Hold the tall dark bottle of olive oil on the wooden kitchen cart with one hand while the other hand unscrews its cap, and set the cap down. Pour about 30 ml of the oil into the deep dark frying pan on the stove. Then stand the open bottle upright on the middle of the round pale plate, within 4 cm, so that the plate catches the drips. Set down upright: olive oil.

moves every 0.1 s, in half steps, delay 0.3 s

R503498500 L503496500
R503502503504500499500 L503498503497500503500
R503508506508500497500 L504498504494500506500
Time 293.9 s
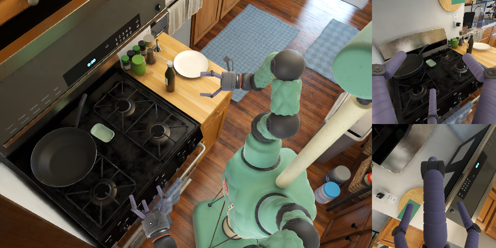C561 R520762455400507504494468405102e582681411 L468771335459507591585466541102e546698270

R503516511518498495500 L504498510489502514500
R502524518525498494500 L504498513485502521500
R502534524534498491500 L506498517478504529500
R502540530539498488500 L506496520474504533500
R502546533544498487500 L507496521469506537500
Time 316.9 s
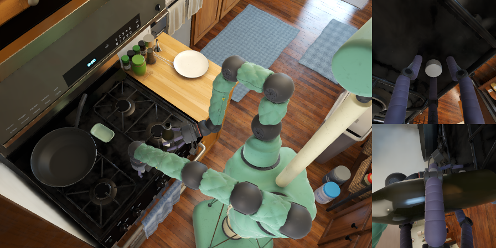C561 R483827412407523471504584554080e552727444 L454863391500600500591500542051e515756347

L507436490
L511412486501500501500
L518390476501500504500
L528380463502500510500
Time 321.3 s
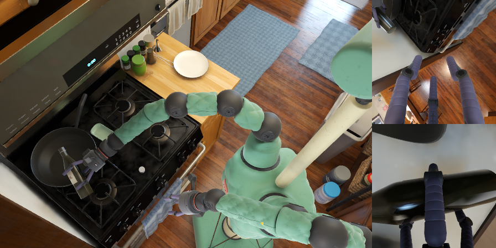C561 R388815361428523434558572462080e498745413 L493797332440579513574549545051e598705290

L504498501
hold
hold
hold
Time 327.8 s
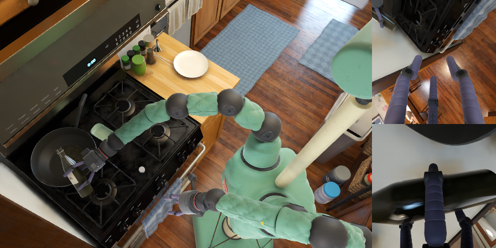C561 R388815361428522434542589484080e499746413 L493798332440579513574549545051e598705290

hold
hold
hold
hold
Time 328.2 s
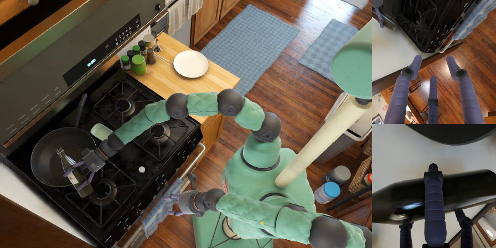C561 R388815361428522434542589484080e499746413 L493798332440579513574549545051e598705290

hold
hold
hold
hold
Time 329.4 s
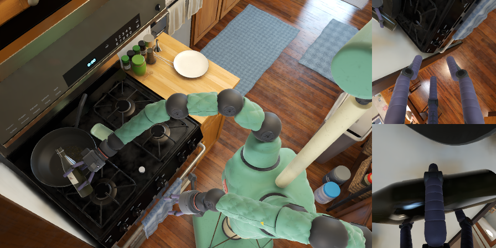C561 R388815361428522434542589484080e499746413 L493798332440579513574549545051e598705290

hold
hold
hold
hold
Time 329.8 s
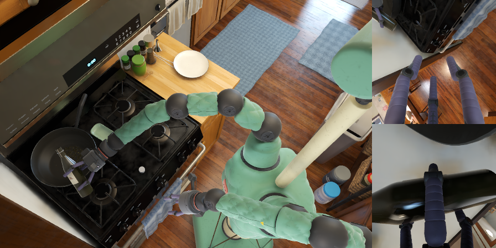C561 R388815361428522434542589484080e499746413 L493798332440579513574549545051e598705290

hold
hold
hold
hold
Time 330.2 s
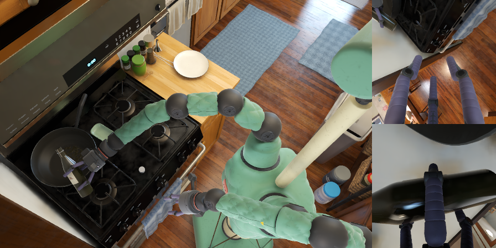C561 R388815361428522434542589484080e499746413 L493798332440579513574549545051e598705290

hold
hold
hold
hold
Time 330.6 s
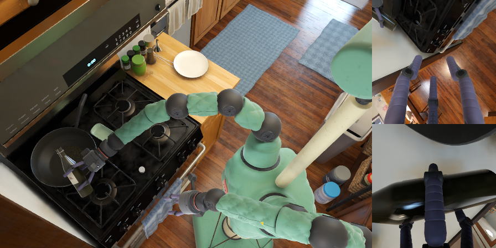C561 R388815361428522434542589484079e499746413 L493798332440579513574549545051e598705290

hold
hold
hold
hold
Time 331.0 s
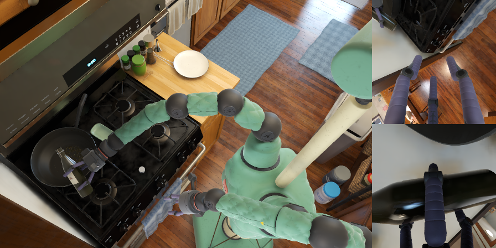C561 R388815361428522434542589484079e499746413 L493798332440579513574549545051e598705290

R510494510506500503500
R519494521510502507500
R532492539519504512500
R543492553527506518500
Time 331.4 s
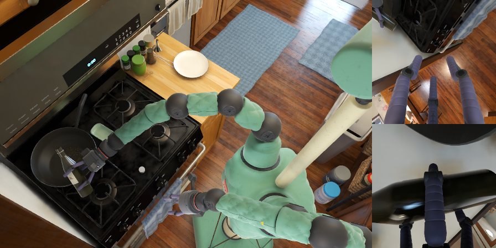C561 R388815361428522434542589484079e499746413 L493798332440579513574549545051e598705290

R552488570534506522500
R559488580540508525500
R565488585543508525500
R566490587544508526500e551456539
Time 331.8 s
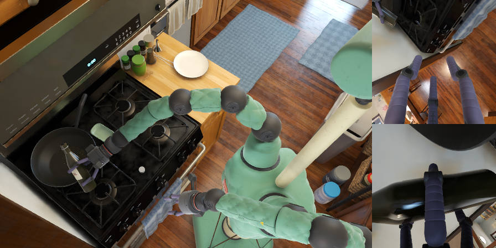C561 R392814367425524438536593493079e502743416 L493798332440579513574549545051e598705290

R568490588544508526500
R569490589544508526500
R572490598544510526500
R577490605544512526500
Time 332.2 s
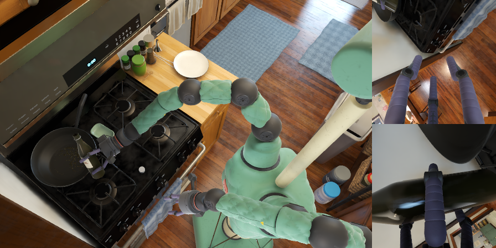C561 R403813382418526449521596516079e512733423 L493798332440579513574549545051e598705290

R579492613541516523500
R582494622538518521500
R583496627533520518500
R583498630526522514500
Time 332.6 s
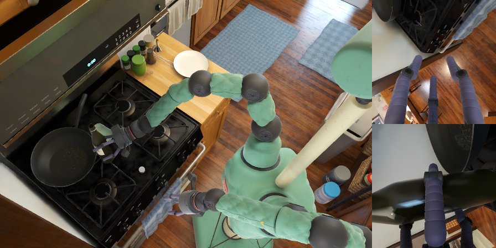C561 R413812396413526458510593535079e520730428 L493798332440579513574549545051e598705290

R581500632519526510500
R580504630511528505500
R578506632507528504500
R578508632503530503500
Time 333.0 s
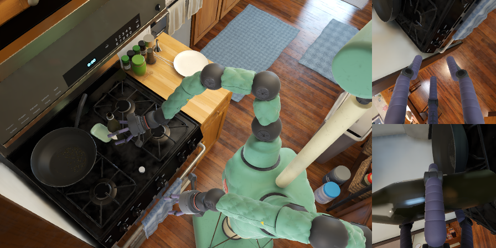C561 R425813416407523472507586550079e531726434 L493798332440579513574549545051e598705290

R578506635501530501500
R578506635500530500500
R578506635500530500500
R578506635500530500500
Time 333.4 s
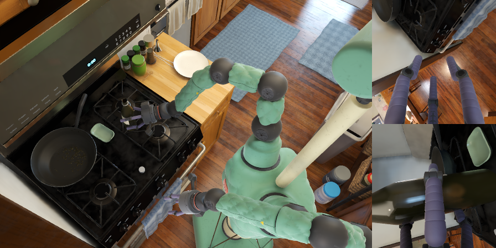C561 R439814439403522490514584552079e541725440 L493798333440579513574549545051e597705290

R578508635500532500500
R578508635500532500500
R580508633500530500500
R580508633500530500500
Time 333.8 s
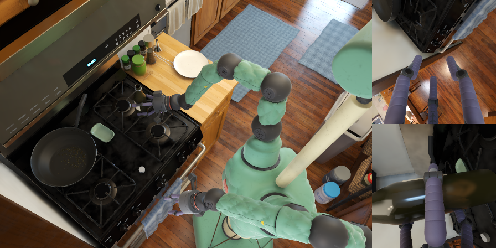C561 R451816460403522505522584549079e548724445 L493798333440579513574549545051e597705290

R580506633500530500500
R580506633500532500500
R580506633500532500500
R580506633500530500500
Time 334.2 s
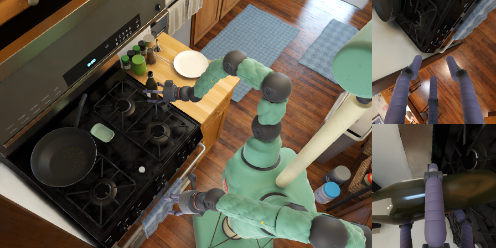C561 R463818481405522521529584545079e553725450 L493798333440579513574549545051e597705290

R580508633500530500500
R580508633500530500500
R580506633500530500500
R581506632500532500500
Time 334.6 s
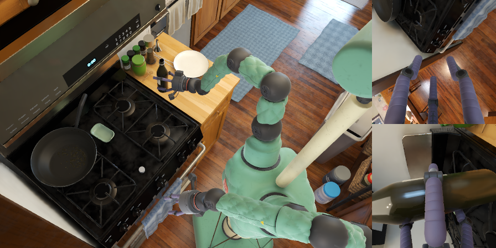C561 R475820502409522536536585539079e558727455 L493798333440579513574549545051e597705290

R581506632501530499500
R581510629501530499500
R581516629501530499500
R580526628500528500500
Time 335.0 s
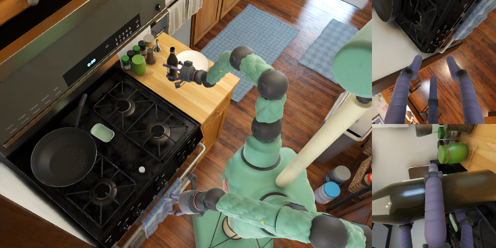C561 R485822521415522548541585533079e560730459 L493798333440579513574549545051e597705290

R578540623500526500500
R575552618500524500500
R569558604500520500500
R561558587500518500500
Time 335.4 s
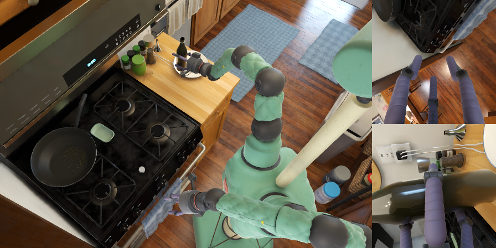C561 R497825541424522561546584527079e563735464 L493798333440579513574549545051e597705290

R546548564
R533534543500510500500
R520518525
hold
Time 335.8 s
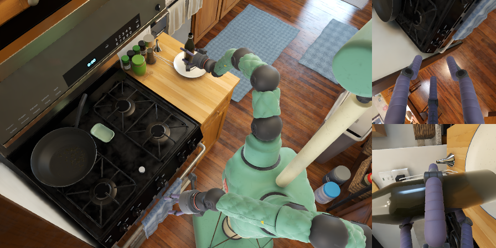C561 R508835558431522568549585522079e566746471 L493798333440579513574549545051e597705290

hold
hold
hold
hold
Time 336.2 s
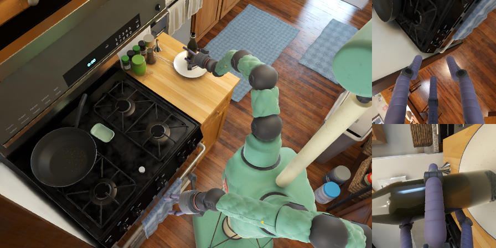C561 R511839563433522571549585520079e566752473 L493798333440579513574549545051e597705290

hold
hold
hold
hold
